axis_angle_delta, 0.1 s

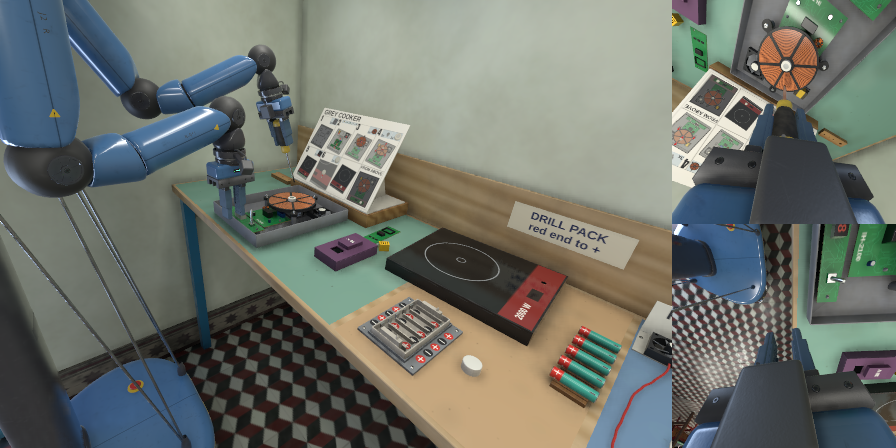R 353 -139 970, 0 0 -100, 99 15 0, 24. L 595 20 1091, 25 -9 -96, -32 93 -17, 30. Base. Camera 54 -833 1295, 61 67 -43, 76 -65 7

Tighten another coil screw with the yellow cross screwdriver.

right position: -0.4 0.1 0.2; rotation: -0.17 -0.98 0.01 0.3
left position: -0.5 0.1 0.3; rotation: -0.13 -0.99 0.03 0.3; gripper: 0.0
base: -2.7 0.7 0.0
